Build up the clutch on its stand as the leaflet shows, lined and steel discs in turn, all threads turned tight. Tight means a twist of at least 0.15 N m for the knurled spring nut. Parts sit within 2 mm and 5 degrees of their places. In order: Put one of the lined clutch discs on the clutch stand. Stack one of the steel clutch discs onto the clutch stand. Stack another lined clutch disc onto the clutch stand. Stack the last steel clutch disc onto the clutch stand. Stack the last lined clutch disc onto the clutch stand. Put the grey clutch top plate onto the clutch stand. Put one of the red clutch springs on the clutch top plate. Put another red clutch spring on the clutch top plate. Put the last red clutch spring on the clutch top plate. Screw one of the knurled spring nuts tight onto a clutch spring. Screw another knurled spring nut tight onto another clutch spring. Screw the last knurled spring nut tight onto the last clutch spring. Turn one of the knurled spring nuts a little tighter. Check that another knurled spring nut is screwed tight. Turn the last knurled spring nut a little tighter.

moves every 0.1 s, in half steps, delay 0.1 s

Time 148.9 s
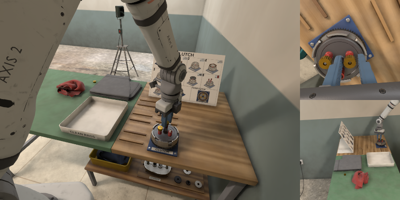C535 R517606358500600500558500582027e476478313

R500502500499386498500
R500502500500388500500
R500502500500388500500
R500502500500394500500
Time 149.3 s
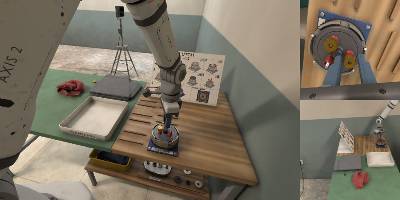C535 R517606358500600500478500598027e476478313

R500502500500432500500
hold
hold
hold
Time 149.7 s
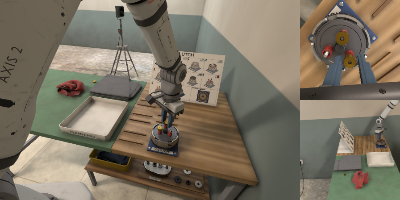C535 R517606358500600500441500581027e476478313

R500502500500500500473
hold
hold
hold
R500502500500508500500
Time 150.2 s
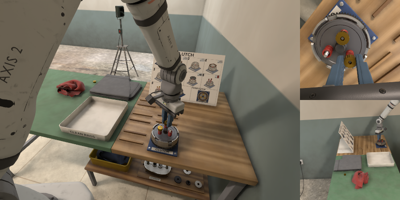C535 R517606358500600500441500581020e476478313

R500502500500546500500
R500502500500588500500
R498502501500610500500
R498502501500612500500
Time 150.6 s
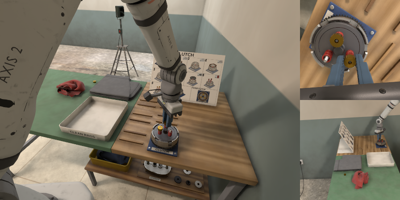C535 R517606358500600500471500596020e476478313

R498502501500612500500
R498502501500614500500
R498502501501614502500
R498502501503614501500
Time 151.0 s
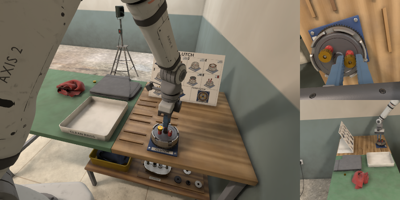C535 R517606358500600500551500586020e476478313

R499502503502612499500
R499502503500612500500
R499502503500614500500
R499502503503614501500
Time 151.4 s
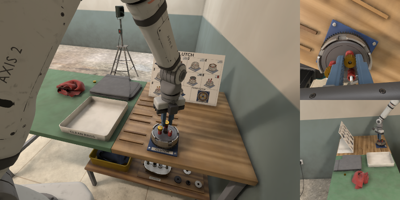C535 R517606358500600500598500520020e476478313

R501502502503614501500
R501502502500612500500
R501502502500612500500
R501502502503614501500
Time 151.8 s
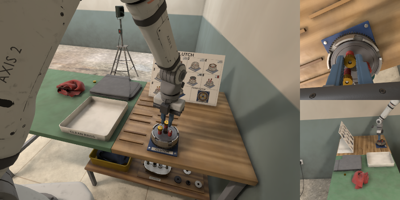C535 R517606358500600500580500440020e476478313

R501502502503614501500
R501502502502614499500
R501502502500614500500
R503502501502612499500
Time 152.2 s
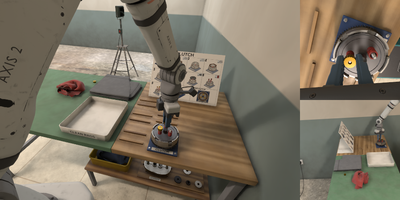C535 R517606358500600500509500400020e476478313

R503502501502612499500
R503502501503614501500
R502502499502614499500
R502502499502614499500
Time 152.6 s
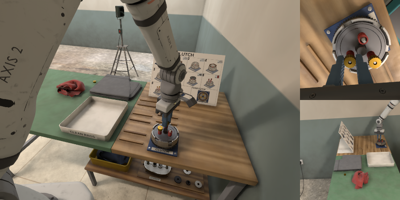C535 R517606358500600500432500427020e476478314

R502502499500612500500
R500502500500612500500
R500502500500614500500
R500502500500606500500
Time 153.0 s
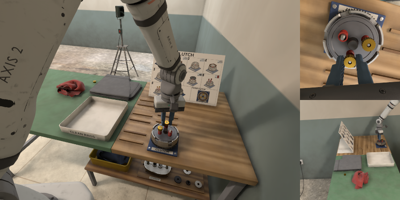C535 R517606358500600500400500501020e476478314

R500502500500566500500
R500502500500526500500
hold
hold
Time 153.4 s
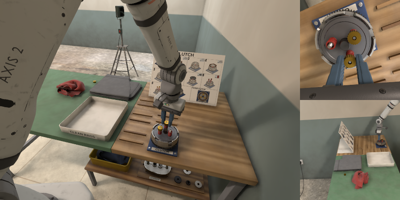C535 R517606358500600500413500550020e476478314

R500502500500498500510
R500502500500498500507
hold
hold
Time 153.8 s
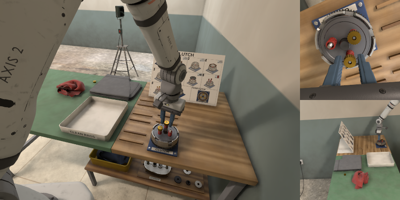C535 R517606358500600500413500550027e476478314

R499502498500494500500
R499502498500460500500
R500502500500422500500
R500502500500404500500
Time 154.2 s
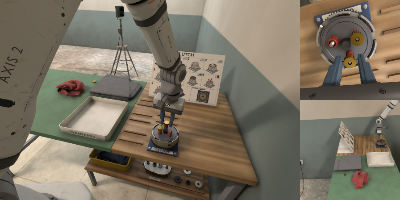C535 R517606358500600500405500531027e476478313

R500502500500400500500
R500502500500400500500
R500502500500400500500
R500502500500400500500
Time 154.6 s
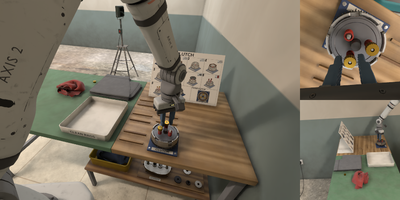C535 R517606358500600500409500459027e476478313

R500502500500400500500
R500502500500400500500
R500502500500400500500
R500502500500402500500
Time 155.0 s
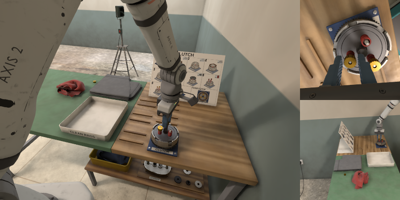C535 R517606358500600500460500408027e476478313

R500502500499408498500
R500502500499440498500
R500502500500478500500
hold
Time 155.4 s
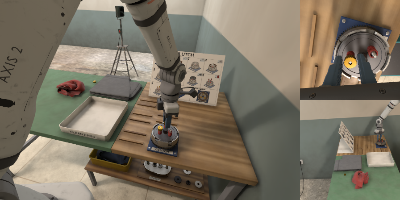C535 R517606358500600500513500401027e476478313

hold
R500502500500500500473
hold
hold
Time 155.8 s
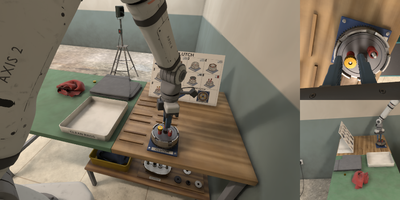C535 R517606358500600500513500401024e476478313

hold
R500502500500508500500
R500502500500542500500
R500502500500578500500
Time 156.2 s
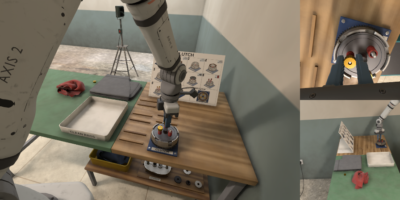C535 R517606358500600500507500400020e476478313

R500502500500596500500
R500502500500600500500
R500502500501600502500
R500502500503600501500
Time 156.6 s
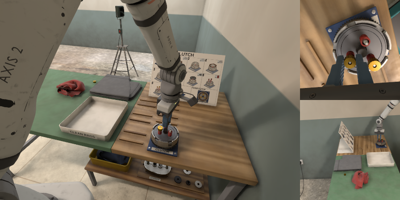C535 R517607358500600500441500419020e476478313

R500502500502600499500
R500502500500600500500
R501502502500600500500
R501502502500602500500
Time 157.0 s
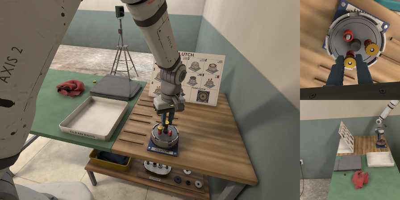C535 R517607358500600500402500479019e476478313

R501502502500602500500
R500502500502594499500
R500502500502560499500
R500502500500524500500
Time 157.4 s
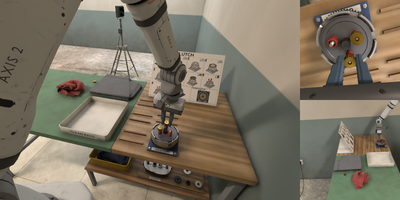C535 R517607358500600500411500545020e476478313

hold
hold
R500502500500502500510
R500502500500502500508
hold
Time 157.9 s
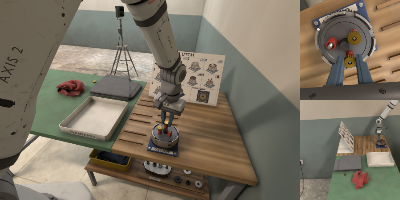C535 R517607358500600500413500549020e476478313

hold
hold
hold
R498484501500498500500
R495466503500492500500
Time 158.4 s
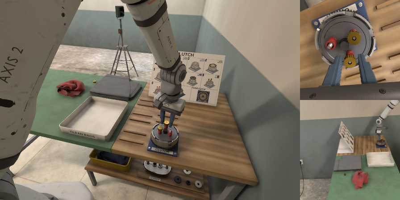C535 R517607358500600500413500550028e476478314

R476456518500476500500
R453460535500460500500
R432472554500450500500
R420484563500444500500
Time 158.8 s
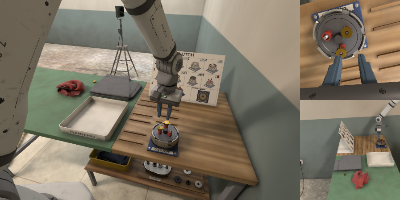C535 R512598362500600500406500534028e470474311

R415492566500440500500
R414496568500440500500
R414500568500442500500
R413502567501442502500
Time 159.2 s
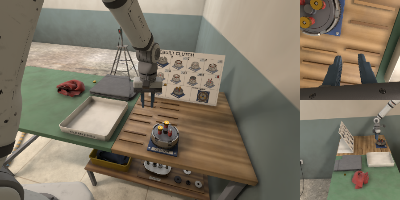C535 R494595376501600500400501492028e462474317

R413502567501442502500
R415502566500442500500
R414504568500442500500
R414502568500442500500
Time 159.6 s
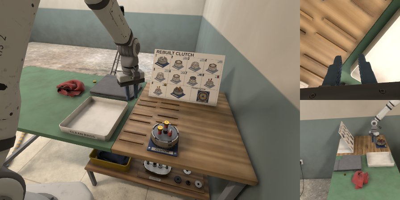C535 R476595391501600500413500450028e453476324

R415502566501442502500
R415502566501442502500
R415502566500440500500
R413502567500440500500
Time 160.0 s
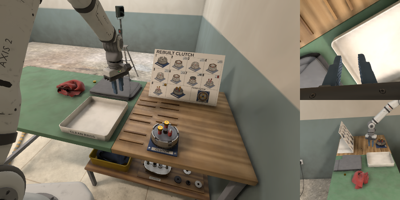C535 R458595405500600500442500418028e445481332

R414502568501442502500
R416502567501442502500
R415502566500442500500
R413502567500442500500
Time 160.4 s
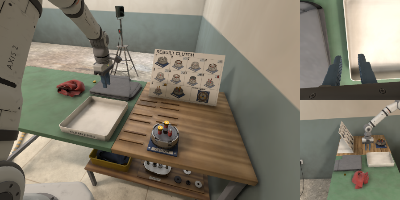C535 R439595420500600500483500401028e437489341

R413502567500442500500
R415504566501442502500
R415504566501442502500
R415506566500442500500
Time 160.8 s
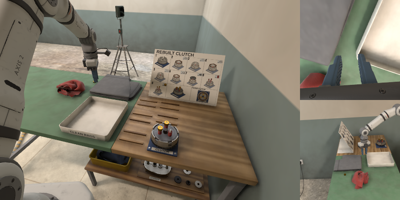C535 R421595434500600499527499404028e428500349

R419508564502446499500
R426512557503454501500
R447514541501472502500
R469516526
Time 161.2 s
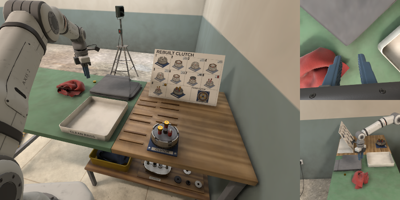C535 R403597447500600500562500421028e419517358

R486510512
hold
hold
hold
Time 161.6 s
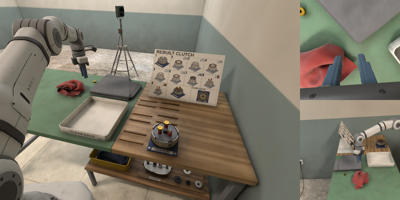C535 R399599451500600500565500424028e417525361

hold
B505500500
B513500500
B522500500
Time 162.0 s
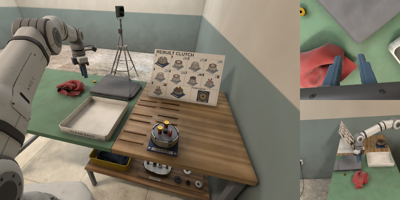C535 R399598451500600500565500424028e417525362

B529500500
B534500500
B537500499
B538500499
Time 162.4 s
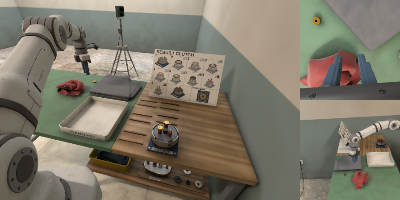C535 R398598463500600500565500424028e416525373

B536500499
B532500499
B525500499
B517500499
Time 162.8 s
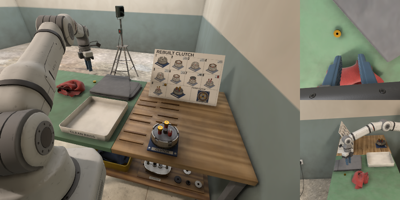C535 R397599478500600500565500424028e415525388

hold
hold
hold
R500502500
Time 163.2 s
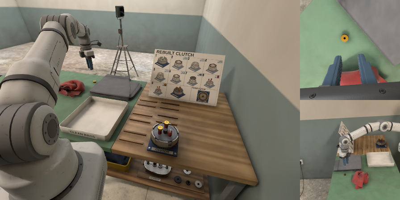C535 R397599482500600500565500424028e415525393

hold
hold
hold
R501516502500472500509 B500500500
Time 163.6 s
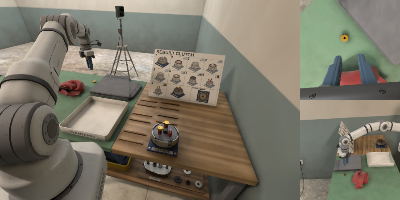C535 R397599483500600500565500424028e415525393

R500532504500442500500
R499544507502424499500
R499546507502418499500
R498546505499414498500
